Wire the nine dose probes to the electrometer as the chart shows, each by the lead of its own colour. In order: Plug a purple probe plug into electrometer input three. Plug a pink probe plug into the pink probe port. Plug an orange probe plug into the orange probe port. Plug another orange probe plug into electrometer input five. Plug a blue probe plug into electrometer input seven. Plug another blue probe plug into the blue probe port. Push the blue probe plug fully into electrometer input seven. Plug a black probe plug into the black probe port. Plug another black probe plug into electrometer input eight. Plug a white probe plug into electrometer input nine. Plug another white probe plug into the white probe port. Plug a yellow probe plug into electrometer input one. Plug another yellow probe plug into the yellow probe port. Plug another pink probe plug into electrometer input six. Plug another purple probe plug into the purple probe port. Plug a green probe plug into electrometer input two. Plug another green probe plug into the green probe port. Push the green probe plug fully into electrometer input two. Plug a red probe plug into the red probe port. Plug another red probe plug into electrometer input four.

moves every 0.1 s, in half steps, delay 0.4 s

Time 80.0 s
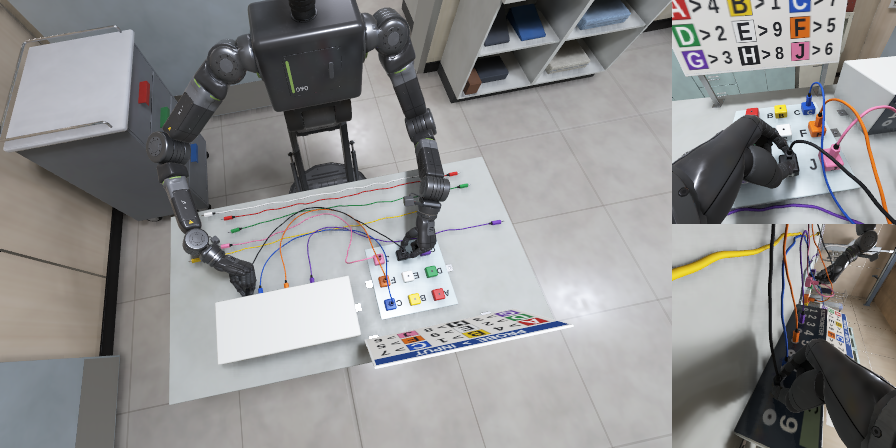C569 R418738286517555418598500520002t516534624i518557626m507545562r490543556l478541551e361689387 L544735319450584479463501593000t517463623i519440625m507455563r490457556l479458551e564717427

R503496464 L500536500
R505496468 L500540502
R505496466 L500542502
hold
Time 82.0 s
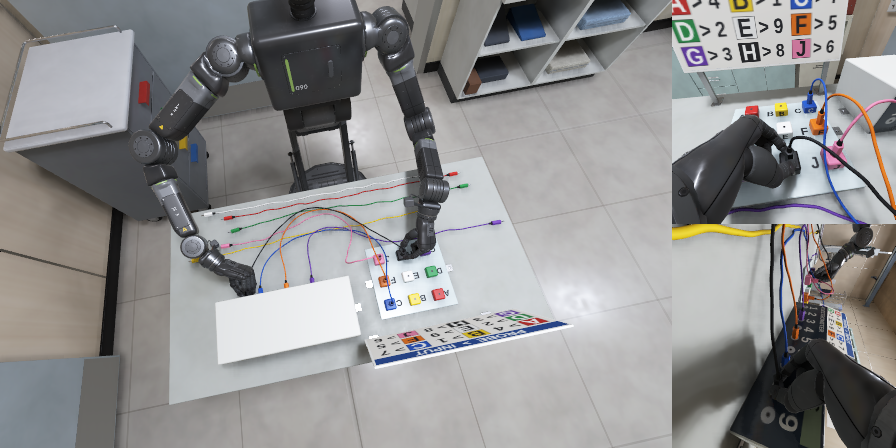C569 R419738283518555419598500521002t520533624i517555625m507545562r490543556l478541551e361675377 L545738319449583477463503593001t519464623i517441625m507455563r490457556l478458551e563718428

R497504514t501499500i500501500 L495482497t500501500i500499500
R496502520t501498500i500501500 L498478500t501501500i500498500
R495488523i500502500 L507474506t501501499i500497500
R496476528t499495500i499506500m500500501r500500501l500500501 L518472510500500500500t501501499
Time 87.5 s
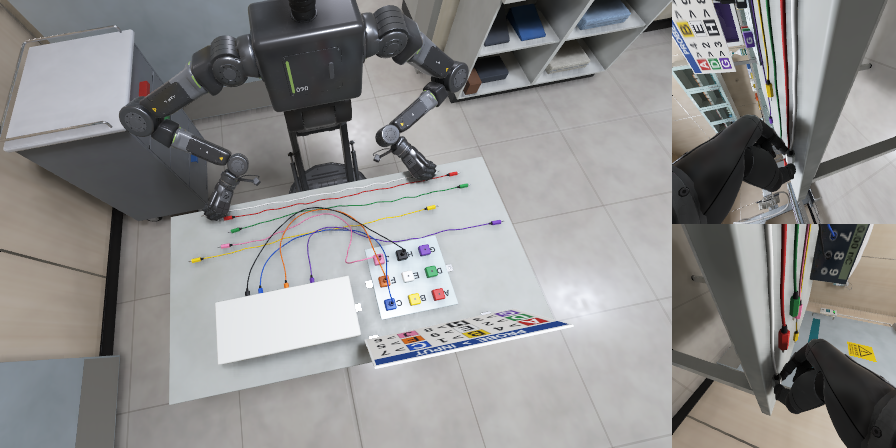C569 R372746358417554485518500402000t515537623i516559623m506544571r490540563l478539557e344675407 L577746399582554516480500598007t515469624i515438625m506456574r490460566l479461559e588700467

Rt502512496i502487496m500500497r500500497l500500498 L502510500t502490496i502511496m500500497r500500497l501499498
Rm500500497r500500497l500500498 Lt503486495i503516494
Rm500500497l500500498 Lm500500497r500500497l501499497
Rm500500497r500500497l500501498 Lm500500497r500500497l501500498
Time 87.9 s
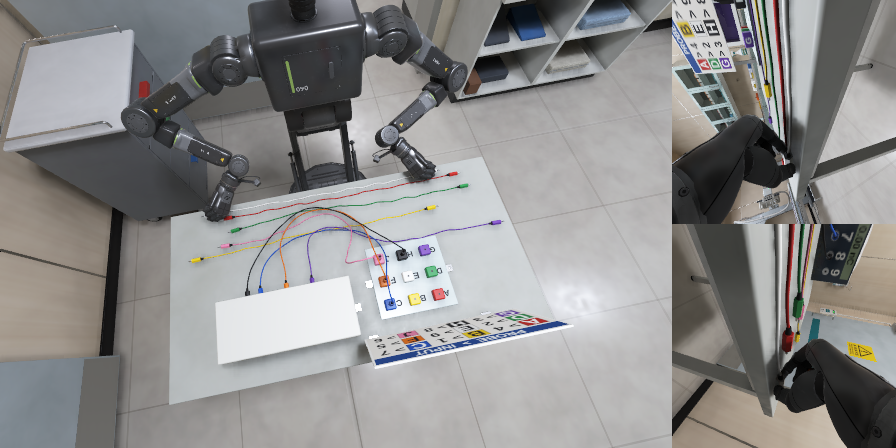C569 R372747358417554485518499402002t514536624i515561625m506544571r490540563l479540557e345676407 L576747399583554516480501598005t514468625i515440626m506456574r490460566l478461560e588701467

Lm500500497r500500497l500500498
Rm500500497r500501497l500501498 Lm500500497r500500497l500500498
hold
Rm500500497l500501498 Lm500500497r500499497l500499498
Rt502513496i502487496m500501498r500501499l500501498 L500508500t503486495i503516494m500500497l500499498
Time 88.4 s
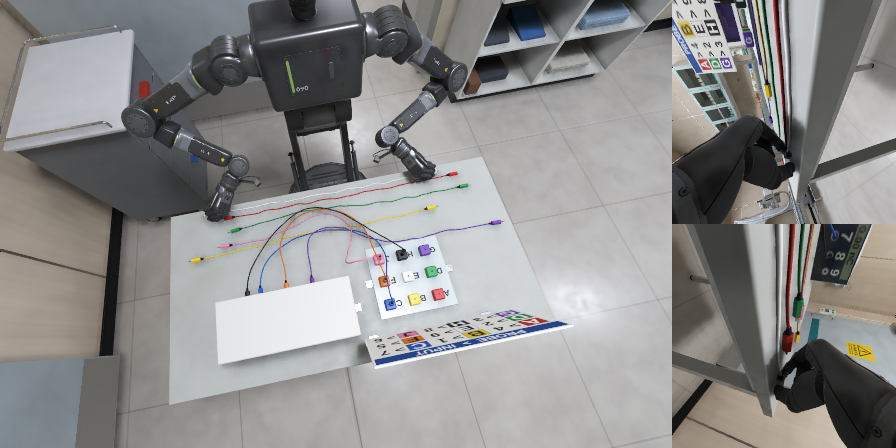C569 R372747358417554484518499402002t514536624i515561625m506544568r490540560l479540555e345676408 L577747399583554516480501598003t515466624i516441626m506456570r490460562l479460557e588701467

R502494500i502486496 L500496498t503485495i503517494m500500497r500499497l500499498
R504478499m500501499r499501499 L500482492m500500497l500499498
R506456493500492500500t502511497i502487496r499501499 L499460475498498510500t502485495r499499498l500499498
R510444490500480500500t501506498i501493498 L497444456494498519500t500489497i502511496m500499498
R519440479500470500500t501505498i501495498 L497440438492498527500t498493498i501507498r499498499
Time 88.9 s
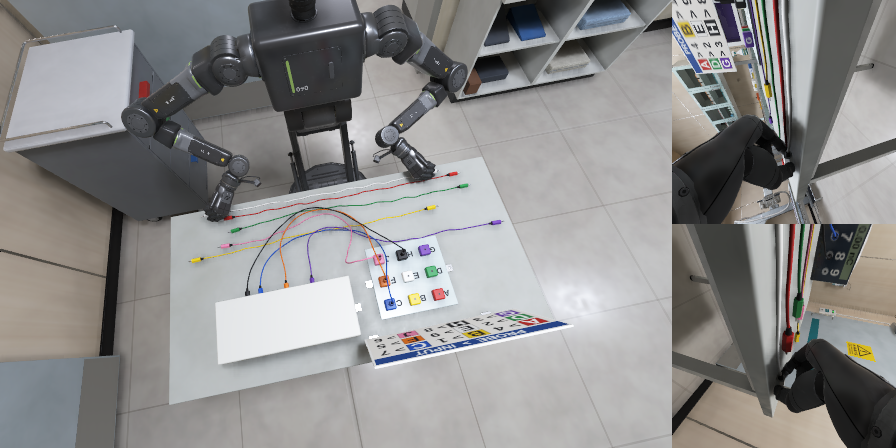C569 R372747358417554484518499402002t514536624i515561625m507544564r490541557l478542552e345676408 L577747399583554516480501598003t515466624i516441626m506456567r490459559l479459554e588701467

R525440470500466500500m500500501 L495444425491496533500r500499500
R529448461500464500500l501499501 L493450417490496537500m500500501e502506451
R532456454500462500500t501507498i501494498 L493454415488496536500r500500501l501501501e501506447
R533466450500460500500 L493460415488498536500
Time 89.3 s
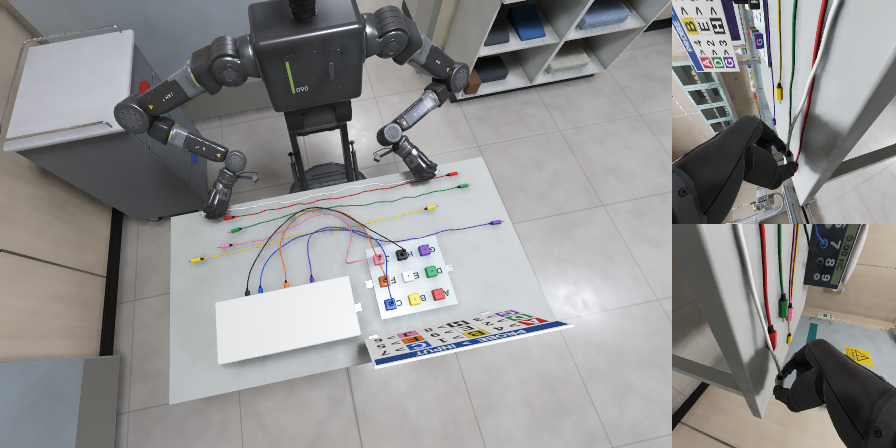C569 R373740357419554479525500403003t515535624i516561625m507545563r490542556l478542551e343669407 L576740394578560516479501598003t517467624i516442625m507455563r490458556l478458551e589700464

R533474448500460500500t501508498i501492498 L491466416488498536500
R533482448500462500500t501510497i501490497 L491470418488496536500t500492498i501508497
R532488445500462500500t501511497i502489497m500500499l500501499 L491474418488496536500t500493498
R530494445500462500500t501513496i502487496 L490478420488498536500i501507498
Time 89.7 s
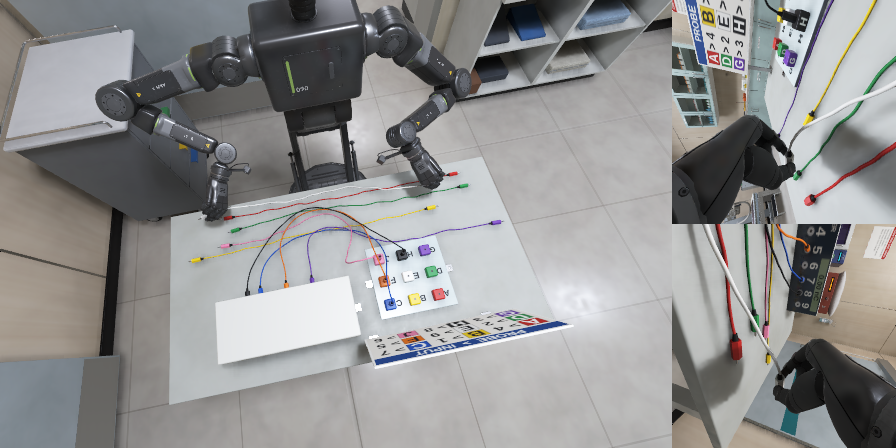C569 R379729348427554459549500413003t515535624i516561625m507545563r490542556l478541551e340657408 L574730377560579513476502597004t515467624i516442626m507455563r490457556l478458551e590701454

R530498445500462500500t501514495i502486495 L490480420488498536500
R530502445500462498500 L488482420488496536500t501490497i501508497
R528506443500460498500i502486495r500501500 L487484417488496536500t501489497i502510497m500500499r500500499l500500499
R528510443500460500500 L484488419488496536500t501487496i502512496
